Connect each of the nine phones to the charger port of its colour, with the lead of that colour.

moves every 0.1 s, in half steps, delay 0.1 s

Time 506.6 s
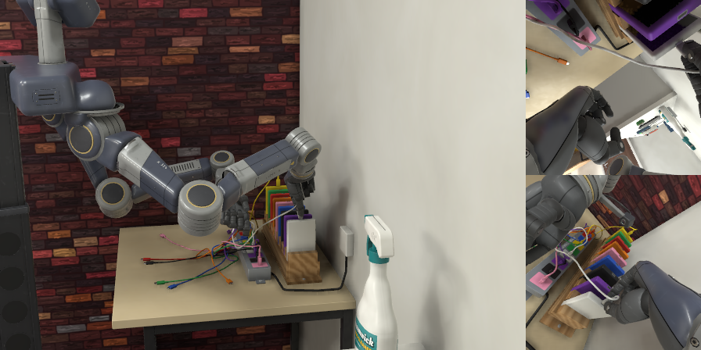C515 R522635679518598512481492598000t515536624i516556626m507544574r490540566l479539559e465608600 L489633661523481405494402518009t517470606i517435608m506457574r490460566l478461559e399631696

Rt502514495i502486494m500500497r500500497l501501498
Rt502519493i503483492
Rt502518493m500500497r500500497l501501497
Rt502518493i503482493m500500497r500500497
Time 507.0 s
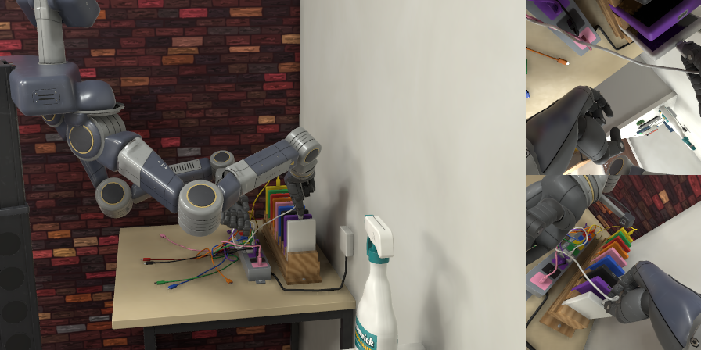C515 R522635679518598512481492598000t515538624i516554625m507544572r490540564l479539557e465608601 L489633661523481405494402518009t517470606i517435608m506457574r490460566l478461559e399631696

Rm500500497l500500498
Rm500500497r500500497l500500498
Ri498481491m500500497l500500498
hold
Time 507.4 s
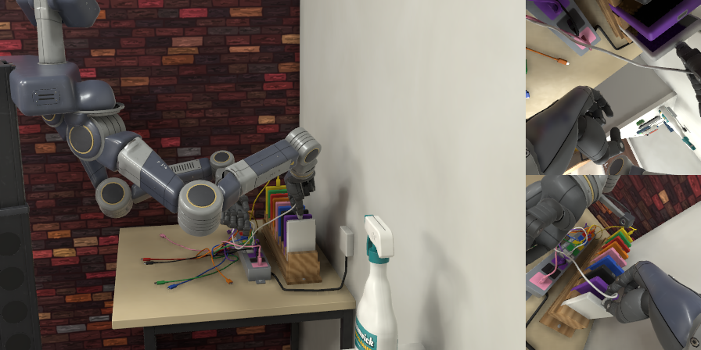C515 R522635679518598512481492598000t516539624i523553626m507544569r490540561l479540555e465608601 L489633661523481405494402518009t517470606i517435608m506457574r490460566l478461559e399631696

Rt502517494m500500497r500501497l500501498
hold
Rt506517494i502482492m500500497l500501498
hold
